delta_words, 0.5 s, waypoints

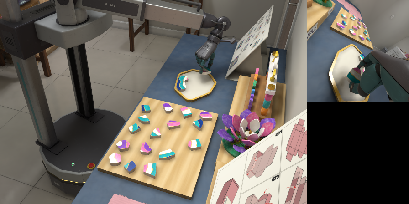R 258 810 1291, -1 100 -1, -73 -1 -69, 22, tips 15 17 122, 15 77 123, 7 32 71, -8 28 65, -17 31 57. Base. Camera 1682, 0 62 79, 100 0 0

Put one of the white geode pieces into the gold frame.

R right 1 down 6 away 2 cw 2 close 15t501514498i501486499m500500500r500500499l500500501 B500500500
